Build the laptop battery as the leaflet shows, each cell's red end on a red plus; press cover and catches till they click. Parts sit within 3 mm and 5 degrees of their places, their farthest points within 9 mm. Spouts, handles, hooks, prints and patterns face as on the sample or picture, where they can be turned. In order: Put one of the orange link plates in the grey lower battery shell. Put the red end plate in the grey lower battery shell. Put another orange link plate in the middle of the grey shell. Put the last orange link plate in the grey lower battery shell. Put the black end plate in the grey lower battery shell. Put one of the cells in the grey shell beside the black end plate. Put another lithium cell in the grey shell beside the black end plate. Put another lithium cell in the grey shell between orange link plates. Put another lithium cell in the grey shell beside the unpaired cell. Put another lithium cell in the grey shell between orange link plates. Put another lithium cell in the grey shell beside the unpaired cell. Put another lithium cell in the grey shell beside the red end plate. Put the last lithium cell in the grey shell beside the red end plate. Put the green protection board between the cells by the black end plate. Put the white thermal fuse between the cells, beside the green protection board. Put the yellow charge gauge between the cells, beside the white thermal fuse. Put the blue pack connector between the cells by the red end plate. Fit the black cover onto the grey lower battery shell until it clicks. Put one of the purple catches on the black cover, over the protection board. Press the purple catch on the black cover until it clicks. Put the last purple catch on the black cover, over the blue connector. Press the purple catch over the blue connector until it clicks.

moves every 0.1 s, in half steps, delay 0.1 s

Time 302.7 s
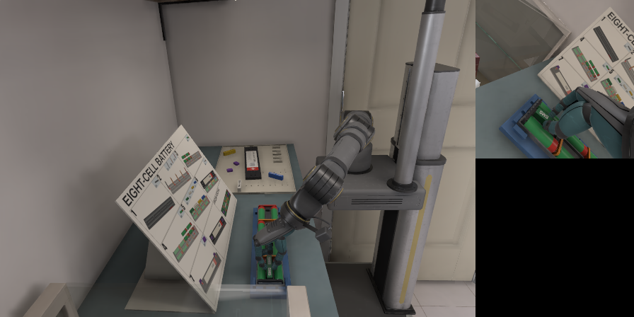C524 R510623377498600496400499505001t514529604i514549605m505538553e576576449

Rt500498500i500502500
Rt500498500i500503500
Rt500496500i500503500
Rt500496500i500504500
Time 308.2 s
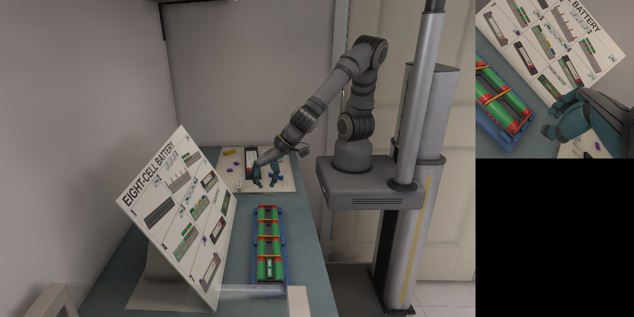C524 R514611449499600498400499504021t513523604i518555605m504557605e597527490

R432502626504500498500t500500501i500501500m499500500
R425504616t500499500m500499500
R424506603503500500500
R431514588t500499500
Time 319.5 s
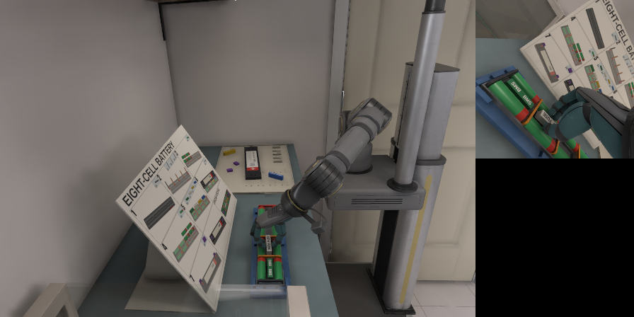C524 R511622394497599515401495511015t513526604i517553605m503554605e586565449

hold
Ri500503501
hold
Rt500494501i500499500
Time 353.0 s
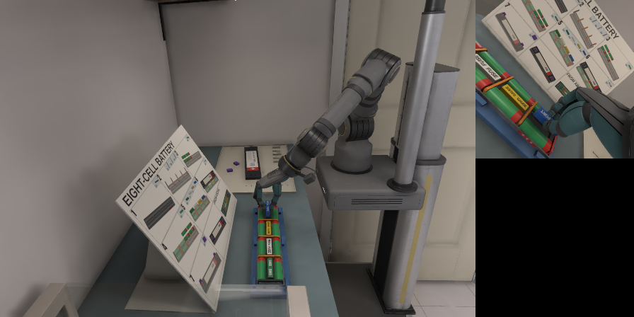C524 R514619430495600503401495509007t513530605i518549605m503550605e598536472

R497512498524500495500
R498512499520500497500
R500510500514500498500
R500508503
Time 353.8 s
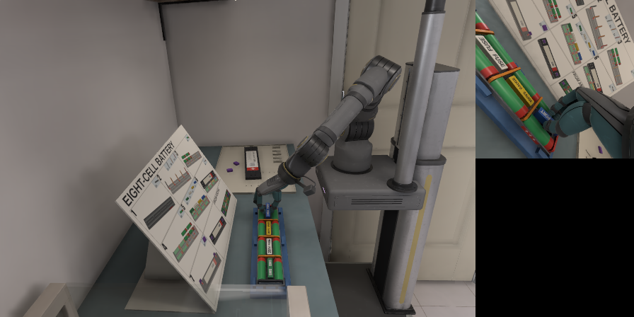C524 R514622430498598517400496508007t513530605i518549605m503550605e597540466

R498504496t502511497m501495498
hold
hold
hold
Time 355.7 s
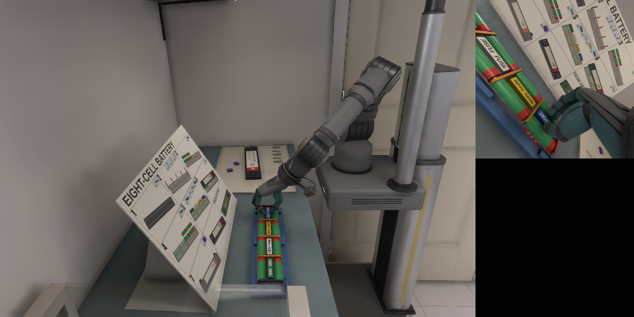C524 R514622430498598517400496508013t513527603i517552604m504555605e596541466

Rt501504500i500498500m500498499
Rt501507499i500496500
Rt500496502i500503501m501500500
Ri500504501m500501500
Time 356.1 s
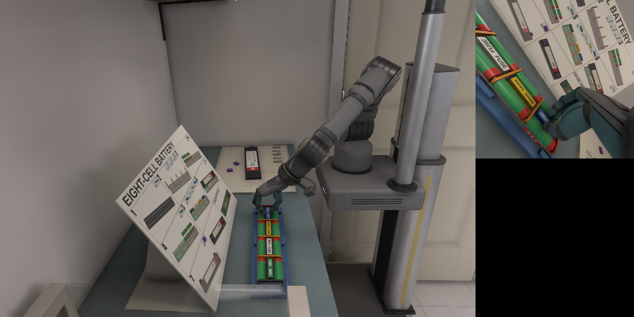C524 R514622430498598517400496508009t513530603i517551604m503553605e597541466

Ri500504501
Rt500494501
Rt500494501i501504501
Rt500493501
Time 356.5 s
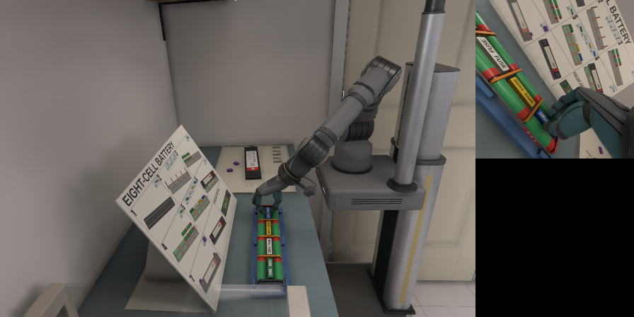C524 R514622430498599517400496508012t513529604i517552605m503554605e597541466

Rt500492501
R499496502t499491501i500505501
R499486502
R499474502t499491501i500506501
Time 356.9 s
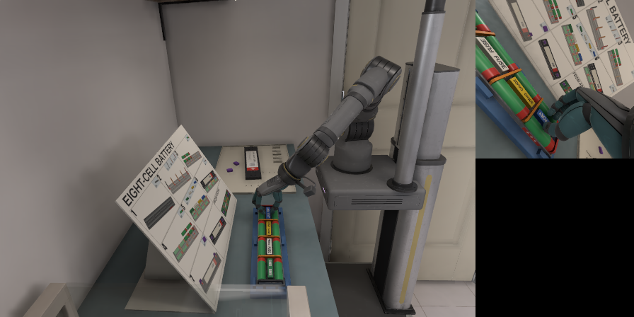C524 R514622430498598517400496508013t513527604i518552605m503554605e596541466

R499462502t500496501i500501500
R499456502t500502500i500498500
R499456502t501504500
R499464502
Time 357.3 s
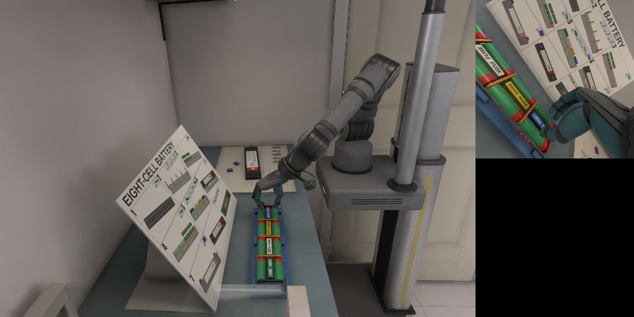C524 R514618430498599517400496508023t512520605i518557606m503554605e597539468

R499476504
Rt500501500
Rt500501500
R499498502
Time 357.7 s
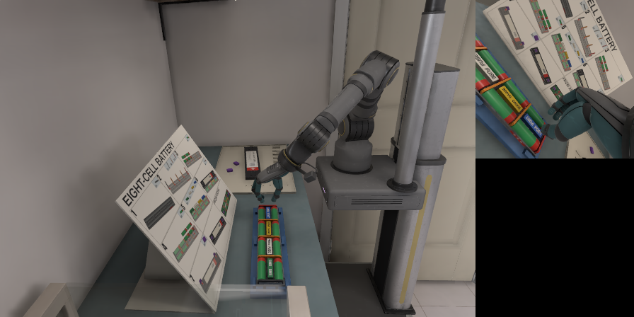C524 R514612430498599517400496508018t513524605i518555606m503554605e597537470

hold
hold
hold
hold
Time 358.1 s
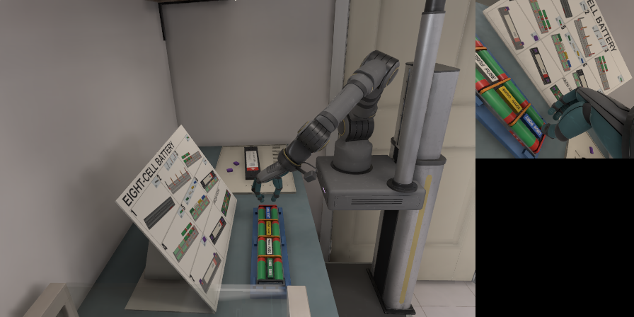C524 R514612430498598517400496508018t513524605i518555606m503554605e597537470

hold
R498500519500504500500t500496500i500503500m500504501
R497500540500508500500t500491500i500509500m500509501
R495498559500520500500t500486500i500514500m500514501
R494498568498532499500t500483500i500517500m500517500
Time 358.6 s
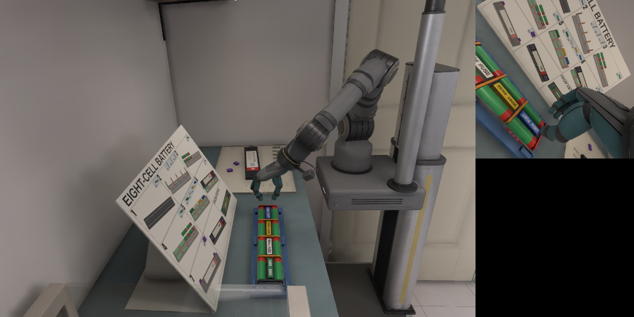C524 R514612433498598517401496511028t513519605i518560606m503560606e597537471

R494498568497542500500t500482500i500518500m500518500e504500498
R494500564497546500500m500512499
R495500559497548500500
R495500556497550500500
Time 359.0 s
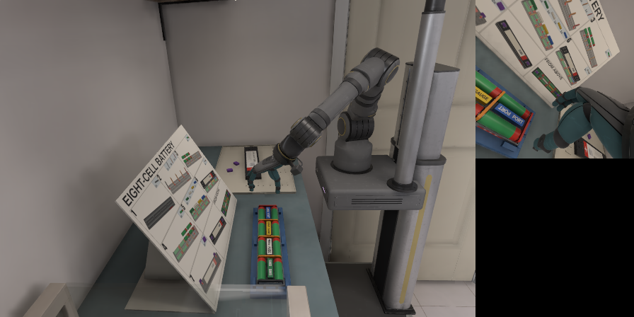C524 R513612444502599516406496533065t513501605i518579606m503578606e597536472

R493498555497550500500
R493498555497550500500
R495498556499550502500
R495500556499550502500
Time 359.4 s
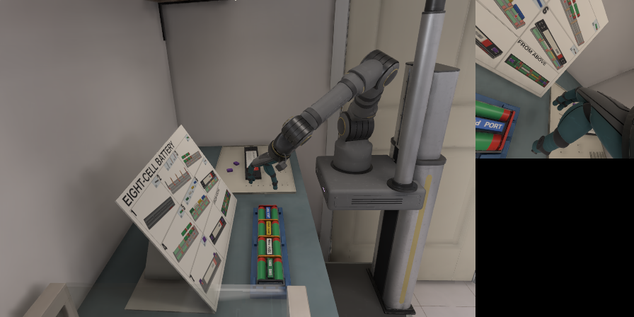C524 R512612452506599513419497559068t513499605i518580606m503579605e596537470

R496500555499550502500
R495498556497550500500
R495498556497550500500
R495498556499548502500
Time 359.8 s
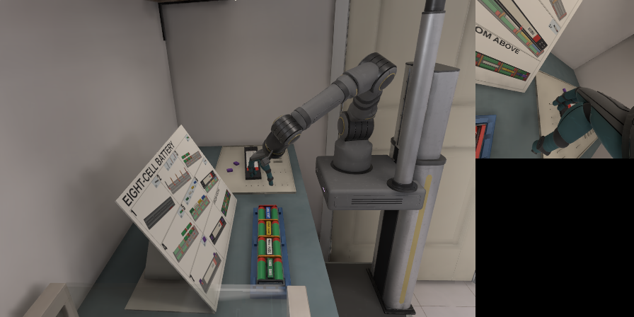C524 R512612461508599510439497579068t513499605i518580606m503579605e594539468

R496500555499548502500
R496500555499548502500
R496500555499550502500
R495500556499550502500
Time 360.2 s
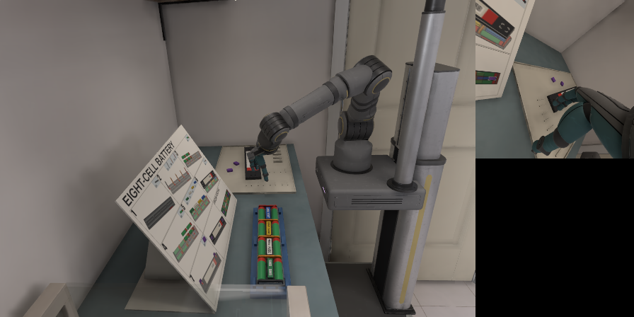C524 R511612470509599506463498593068t513499605i518580606m503579605e590540467

R496500555498550503500
R496498555498550503500
R496498555500550503500
R496498555500550503500
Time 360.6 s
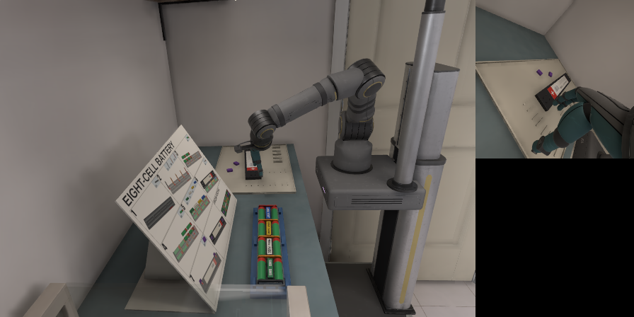C524 R511612479509600503491498600068t513499605i518580606m503579605e586542466

R496500555500548503500
R496500555500548503500
R498500556499548502500
R498500556500550503500
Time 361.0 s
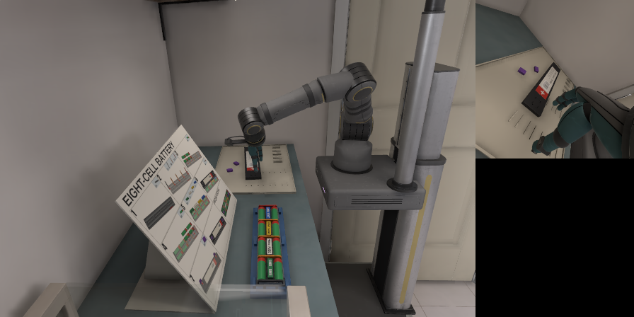C524 R510612487508600501519498598068t513499605i518580606m503579605e580544466

R495498556500550503500
R496498555500550503500
R496500555500550503500
R496500555500548503500
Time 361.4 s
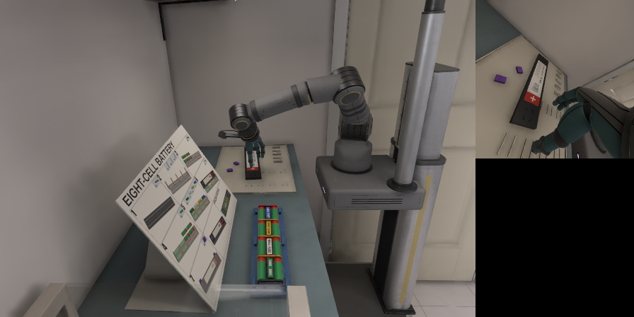C524 R510612496506600499546498589068t513499605i518580606m503579605e574546467

R498500556500548503500
R496500555500548503500
R496498555502550501500
R497500553502550501500e457522517
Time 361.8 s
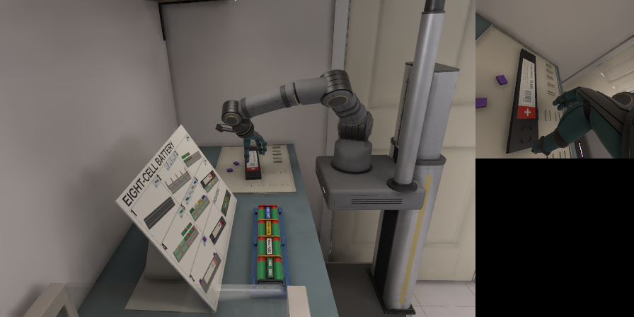C524 R509612505504600497569499572068t513499605i518580606m503579605e567549470

R497500553502550501500
R499500554503550502500
R496500555503548502500
R496500555503548502500
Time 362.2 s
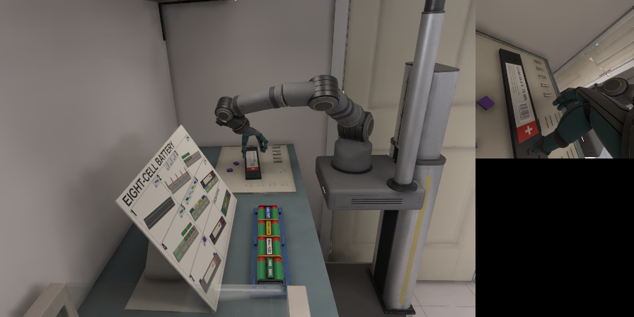C524 R509612513502600498587499550068t513499605i518580606m503579605e560552473

R496500555502548501500
R498500556502550501500
R498504559502550501500
R497506563502548501500
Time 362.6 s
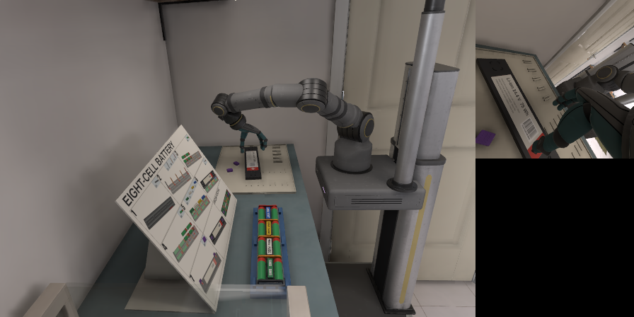C524 R508612522501600499597499524068t513499605i518580606m503579605e553555479

R496514568502540501500
R495522566502530501500
R497532550502518501500
R498536529
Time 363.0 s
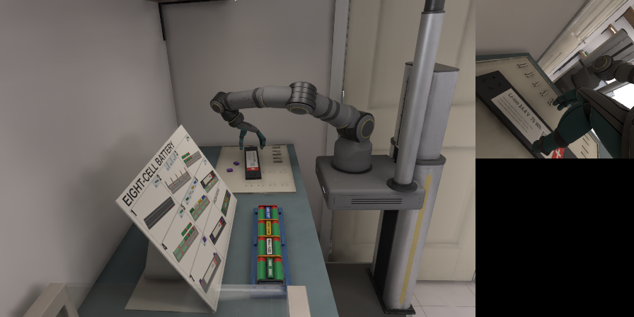C524 R507615533500600500600500501068t513499605i518580606m503579605e547558487

R499532512
R499524504
R500516503
R500510503
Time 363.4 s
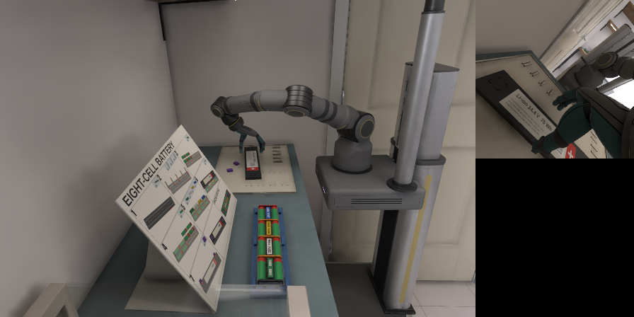C524 R507620535500600500600500499068t513499605i518580606m503579605e544561489

R502506501
hold
R500502500
hold
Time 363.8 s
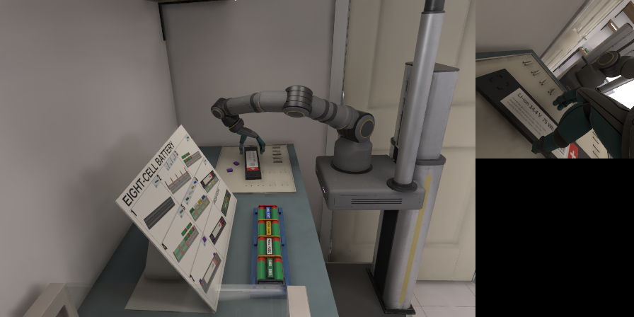C524 R507621535500600500600500499068t513499605i518580606m503579605e544561489

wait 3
R500506500
R498514499
R498522499
R499526502
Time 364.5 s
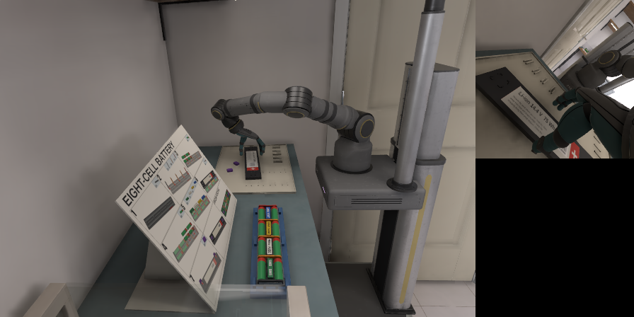C524 R507623535500600500600500499068t513499605i518580606m503579605e544562489

R500528503
R500526503
R502520501
R500514500
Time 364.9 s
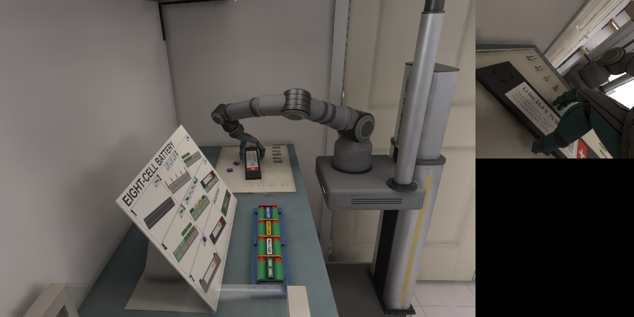C524 R507627535500600500600500499068t513499605i518580606m503579605e543563489

hold
hold
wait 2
R500500503t500504499i500497499m500495500
R500502503
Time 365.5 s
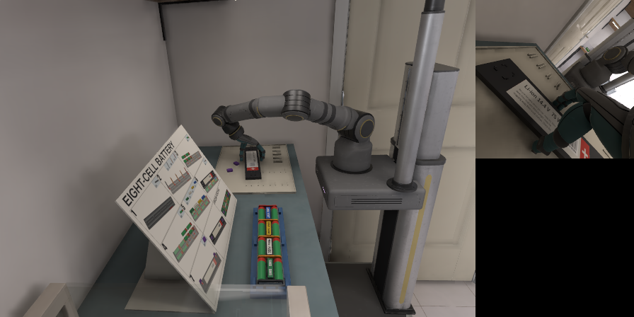C524 R507629535500600500600500499068t513499605i518580606m503579605e543564489

Rt500504500i500497500m500495500
Rt500506500i500494500m500495500
Rt500506500i500494500m500501500
Rt500505500m500501500
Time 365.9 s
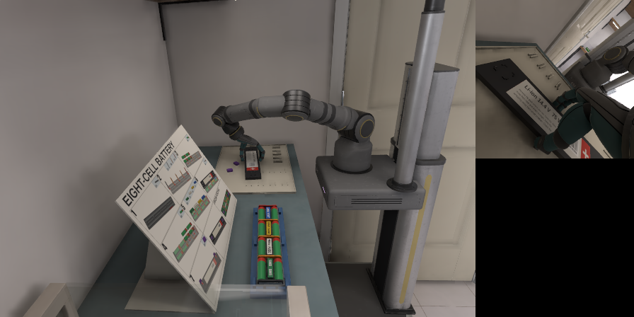C524 R507629535500600500600500499059t513504604i518576605m503575605e543564489

Rt500506500m500498500
R500498500t501517499i500490500m500493499
R500490500t502528496i499482499m500489499
R500480500t502531494i499480498m500489498
R500466500t502532494i499479498m500488499
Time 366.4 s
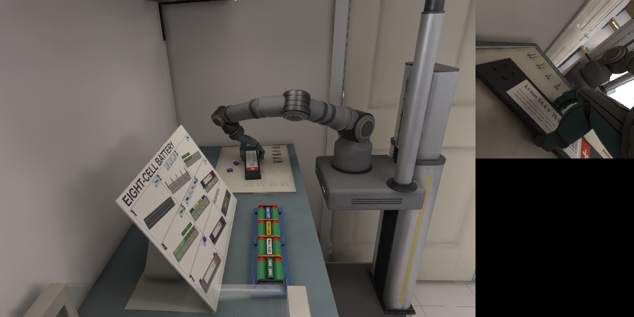C524 R507628535500600500600500499054t513507604i518573605m503573605e543564489

R500456503i500479497
R500454503m501488498
R500456503
R500470500
